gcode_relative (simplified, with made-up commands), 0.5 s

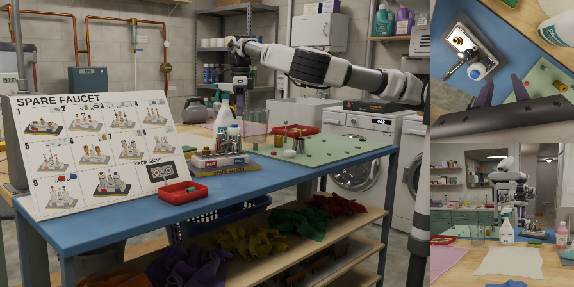R 714 287 1041, 0 0 -100, 80 -60 0, 38. Base. Camera -339 1082 1208, 82 -54 -21, -55 -84 1

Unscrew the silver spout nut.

G91 G1 X-31.9 Y93.5 Z-14.1 A0.1 B-0.2 C-8.2 S38.4
